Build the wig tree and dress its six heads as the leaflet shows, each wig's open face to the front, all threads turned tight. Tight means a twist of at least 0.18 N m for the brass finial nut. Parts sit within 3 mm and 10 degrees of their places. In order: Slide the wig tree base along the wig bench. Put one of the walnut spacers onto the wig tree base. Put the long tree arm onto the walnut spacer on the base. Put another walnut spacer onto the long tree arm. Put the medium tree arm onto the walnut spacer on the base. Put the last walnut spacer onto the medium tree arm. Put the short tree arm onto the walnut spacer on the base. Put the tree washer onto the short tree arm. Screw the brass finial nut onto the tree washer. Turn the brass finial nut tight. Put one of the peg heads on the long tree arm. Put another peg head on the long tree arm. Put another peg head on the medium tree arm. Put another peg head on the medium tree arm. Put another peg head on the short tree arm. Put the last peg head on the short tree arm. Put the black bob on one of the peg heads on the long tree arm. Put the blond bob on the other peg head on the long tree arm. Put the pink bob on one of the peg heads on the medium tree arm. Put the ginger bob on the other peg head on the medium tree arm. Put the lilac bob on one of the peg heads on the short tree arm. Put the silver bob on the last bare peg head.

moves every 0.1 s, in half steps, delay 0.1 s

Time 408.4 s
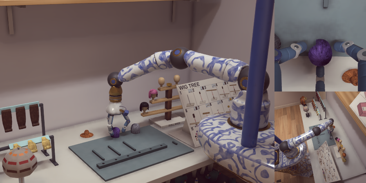C518 R475675647499600499401499489056t500464646i531518646m469518647e548582626

Rt500504500
Rt500504500i497498500m504498500
Rt500504500i496498500m504498500
Rt500504500m504498500
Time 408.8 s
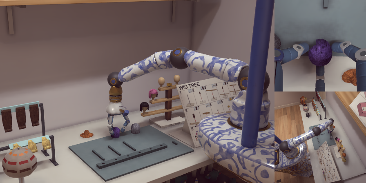C518 R475675647499600499401499489046t500469646i528516646m474515646e548582626

Rt500504500i496498500m504498500
Rt500501500i499500500m501499500
Rt500504499i495497498m506496498
hold
R500496500t500505498i494496498
R500478500i494497499m506496498
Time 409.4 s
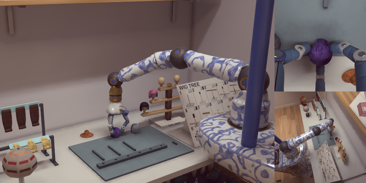C518 R475675647499600499401499489042t500471647i525514646m476514647e548582626

R500460500e509478505
R500452500e510476506
R502458501
R500474500
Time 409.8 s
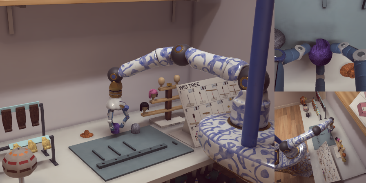C518 R475669647499600499401499489042t500471646i525514647m476514647e549578627

hold
hold
hold
R512488509500508500500
